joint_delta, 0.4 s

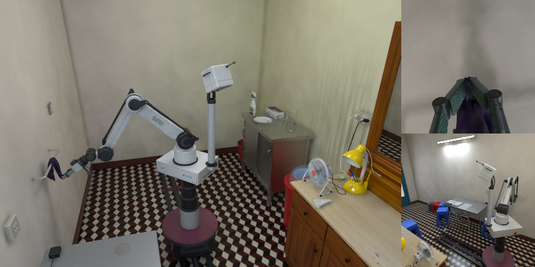R joints 44 48 146 0 36 1, 651 -595 877, 58 -56 -59, 70 72 0, 5. Torso joints 290. Base. Camera 1571 1127 1923, -77 -50 -40, -53 85 -1

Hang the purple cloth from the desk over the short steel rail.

R500500500500500500539 B500500500
